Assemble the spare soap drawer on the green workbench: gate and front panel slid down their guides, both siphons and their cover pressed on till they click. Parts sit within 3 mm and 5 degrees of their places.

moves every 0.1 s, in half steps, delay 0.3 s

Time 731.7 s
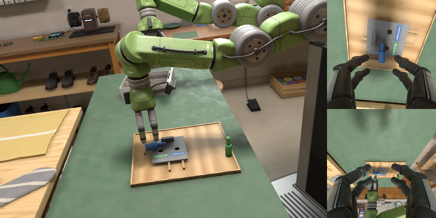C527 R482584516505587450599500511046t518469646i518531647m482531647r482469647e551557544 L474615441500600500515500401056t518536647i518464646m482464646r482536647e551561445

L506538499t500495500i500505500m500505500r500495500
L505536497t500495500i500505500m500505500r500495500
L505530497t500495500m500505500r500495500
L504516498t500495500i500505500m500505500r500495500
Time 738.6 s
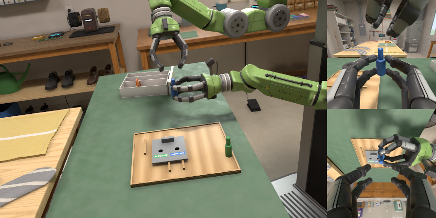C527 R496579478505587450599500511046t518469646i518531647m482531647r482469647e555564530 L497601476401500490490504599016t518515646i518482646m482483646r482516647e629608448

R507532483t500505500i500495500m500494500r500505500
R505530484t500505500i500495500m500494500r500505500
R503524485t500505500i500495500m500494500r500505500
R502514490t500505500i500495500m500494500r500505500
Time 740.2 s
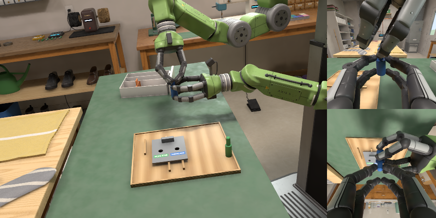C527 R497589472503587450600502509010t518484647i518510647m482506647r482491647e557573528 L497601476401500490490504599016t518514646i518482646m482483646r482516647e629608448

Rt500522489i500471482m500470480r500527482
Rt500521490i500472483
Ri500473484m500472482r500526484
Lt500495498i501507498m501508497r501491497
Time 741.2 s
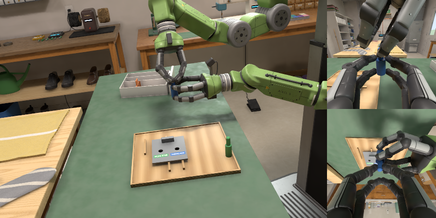C527 R497589472503586450600502509006t518486646i518508646m482504646r482494646e558573528 L498601476401500490490504599018t518515646i518481646m482482646r482517647e629608448

L543496460534492492500t500512500i500488500m500489500r500511500
R501500506503502501500 L538492424559484488500t500516500i500484500m500484500r500515500
R487502536507518496500 L528490400574478487500t500517500i500482500m500482500r500517499
R470502569512538494500 L519490393580474486500t500518500i500481500m500481500r500518499
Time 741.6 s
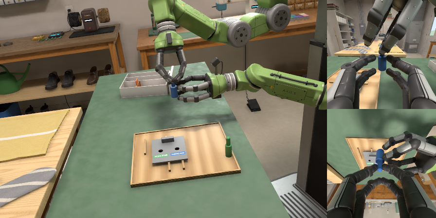C527 R497589472503586450600502509006t518486646i518508646m482504646r482494646e557573528 L503601475401501490490501599024t518519647i518479646m482479646r482520647e633607446

R456504594516552492500 L516490391582468489500t500518500i500481500m500481500r500519500
R450506609518558491500 L514488392581462492500t500518500i500481500m500481500r500519500
R448508614519562493500 L512490393580456493500t500518500i500481500m500481500r500519500
R448506612518564495500 L512490393579452496500t500517500i500481500m500481500r500518500
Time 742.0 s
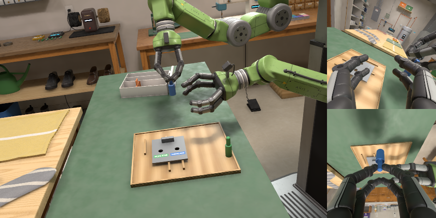C527 R494589480499589454600499496006t518486646i518508646m482504646r482494646e558573530 L509600456404518481474455586064t518539647i518459646m482460647r482538647e640605445

R449506611514564497500 L512490393580450497500t500516500i500484500m500483500r500518500
R449506611512564501500 L513490394578448498500
R450506613511566503500 L511490395577446501500t500506500
R448506614509566504500 L512490397575444502500e420498485
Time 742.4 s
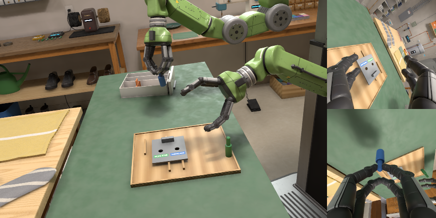C527 R482591503486594468588497453006t518486646i518508646m482504646r482494646e556571535 L512598433412537470453419536111t518563647i518435647m482436647r482562647e638605449

R448506614508566507500e481510523 L512490397573442503500e415494474
R448506612505566511500e481508523 L511490400573440503500e413486462
R449504611505566513500e491504514 L511490400572436504500e415478449
R449506611502564517500e477520525 L513490399569432503500e450484467
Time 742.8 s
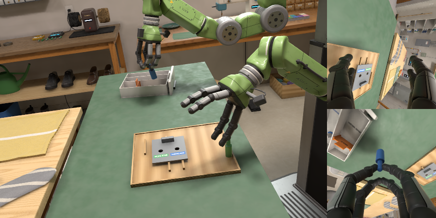C527 R471593527474595484557501418006t518486646i518508646m482504646r482494646e552574541 L515597411424555466454417469126t518574647i518425647m482425647r482574647e625605449

R450508609500562518500 L512490401564430503500
R452512608499560521500 L512490404562428502500
R457524596499554521500 L510490405557424502500
R463534577498544519500e497514511 L512492409552426500500e438468428
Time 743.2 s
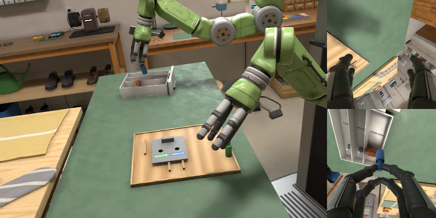C527 R459594551463593501514506401006t518486646i518508646m482504646r482494646e548576546 L517596390437570468484447417126t518574647i518426647m482425647r482574647e609600440

R478544549497528513500 L511492425541438501500
R493546522499514507500 L509494444530454501500
R501528506 L507496470515474499500
R503510501
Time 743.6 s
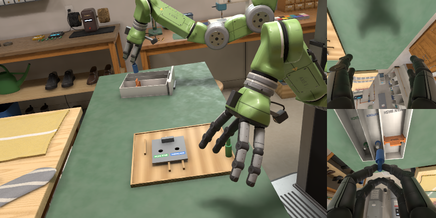C527 R449599572455588515475504403006t518486646i518508646m482504646r482494646e545580551 L519595370452583471534487407126t518574647i518426647m482425647r482574647e596592425

hold
L503498501
hold
hold
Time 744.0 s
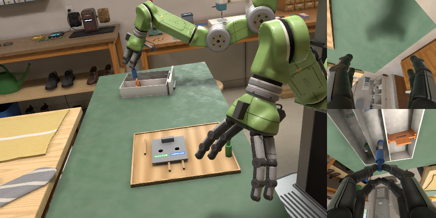C527 R448606575454587518468503405006t518486646i518508646m482504646r482494646e547582551 L521595363458587474554500416126t518574647i518426647m482425647r482574647e592589419

R500498500
hold
hold
R502498499
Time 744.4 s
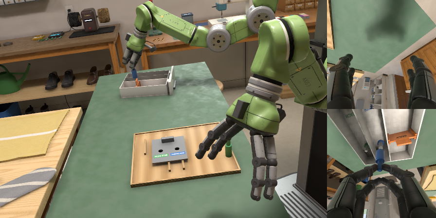C527 R448606575454587518469503405006t518486646i518508646m482504646r482494646e547583551 L521594363458587473554500416126t518574647i518426647m482425647r482574647e592589419

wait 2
R503500501
R503504501497504499500
R504508503496506500500
R504510503496506500500
R503512501
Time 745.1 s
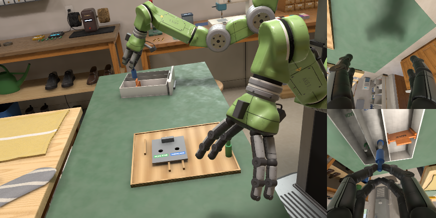C527 R448606575454587518469503405006t518486646i518508646m482504646r482494646e547582551 L521594363458587473553500415126t518574647i518426647m482425647r482574647e592589419

R503510501
R503510501
R503510501
R503510501
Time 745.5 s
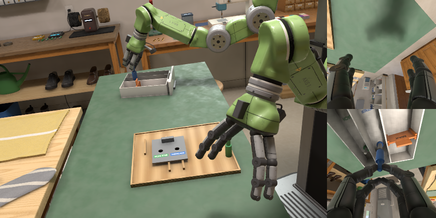C527 R448608575455587517465500406006t518486646i518508646m482504646r482494646e547583551 L521594363458587473553500415126t518574647i518426647m482425647r482574647e592589419

R502510499
R502508499
R502508499
R503510501
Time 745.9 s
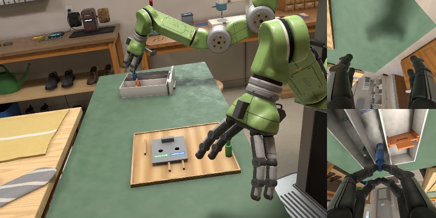C527 R448611575455587517465500406006t518486646i518508646m482504646r482494646e547584551 L521594363458587473553500415126t518574647i518426647m482425647r482574647e592589419

R503512501
R503510501
R503508501
R502510499
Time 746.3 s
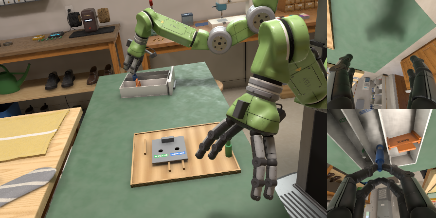C527 R448613575455587517465501406006t518486646i518508646m482504646r482494646e548585551 L521594363458587473553500415126t518574647i518426647m482425647r482574647e592589419

R502510499
R502510499
R503510501
R503510501
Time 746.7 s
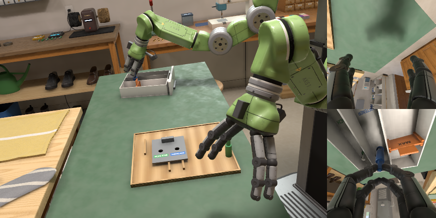C527 R448616575455587517465500406006t518486646i518508646m482504646r482494646e549586551 L521594363458587473553500415126t518574647i518426647m482425647r482574647e592589419

R503510501
R502514499
R502518499
R503522501
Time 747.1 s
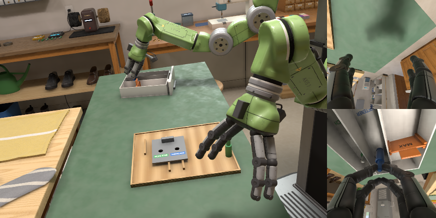C527 R448617575454587517465501406006t518486646i518508646m482504646r482494646e549587551 L521594363458587473553500415126t518574647i518426647m482425647r482574647e592589419

R503526501
R503532501
R503534501
R503538501
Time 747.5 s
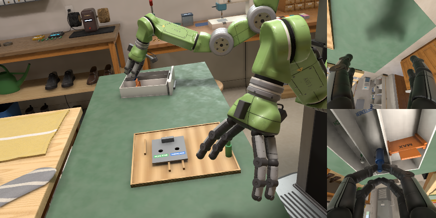C527 R448618575454587518465501406005t518486646i518508646m482504646r482494646e549587551 L521594362458587473553500415126t518574647i518426647m482425647r482574647e592589419

R503540501
R503534501
R499502503
hold
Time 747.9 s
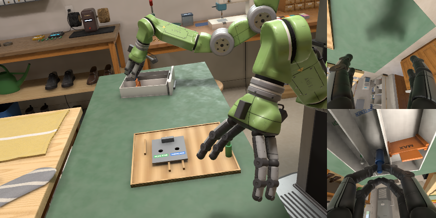C527 R448619575454587518465501406005t518486646i518507645m482504646r482494646e549587551 L521594362458587473553500415126t518574647i518426647m482425647r482574647e592589419

hold
hold
R505504502
hold
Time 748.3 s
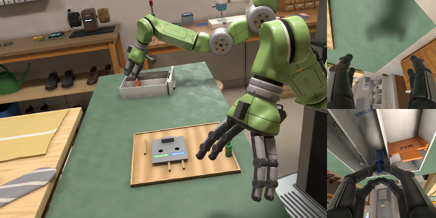C527 R447619575455587517465501406005t518485646i518507645m482504646r482494646e548587551 L521595363458587473553500415126t518574647i518426647m482425647r482574647e592589419

R504504500t500512496i500485493m500483492r500515493
Rt500501500i500498500m500498500r500502500
Rt500499500i500501500m500501500r500499500
R505502502t500499500i500501500m500501500r500499500
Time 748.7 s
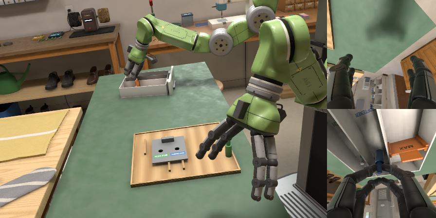C527 R448619575454587517465500406005t518485646i518507645m482504646r482494646e549587551 L521594363458587473553500416126t518574647i518426647m482425647r482574647e592589419

Rt500498499i500501499m500501499r500499499
R504498500t500498499i500502499m500502499r500498499
R504494500t500492500i500511500m500511500r500489500
R506488499t501487501i500518501m500520500r500483501
R510482497t501486500i500519501m500522500r500481500
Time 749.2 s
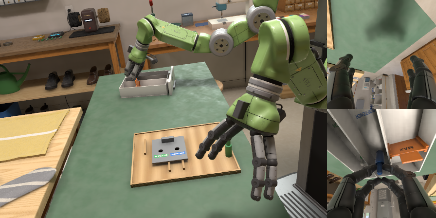C527 R448620575455587517465500406011t518483647i518509646m482506647r482491646e549587551 L521594363458587473553500415126t518574647i518426647m482425647r482574647e592589419

R515474494t501491500r500487500
R523462488t500497500m500508500
R533448481499498498500t500502500r500497500
R543444466499494498500
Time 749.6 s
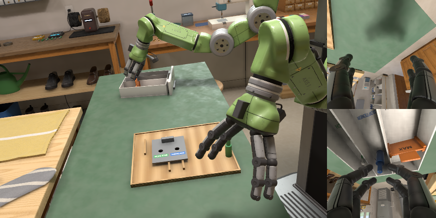C527 R449618575454587517465500406037t518471647i518524646m482522647r482477647e550587551 L521594363458587473553500415126t518574647i518426647m482425647r482574647e592589419

R552446448500490496500
R558456430500484496500
R560474411499478494500
R562490396499474494500
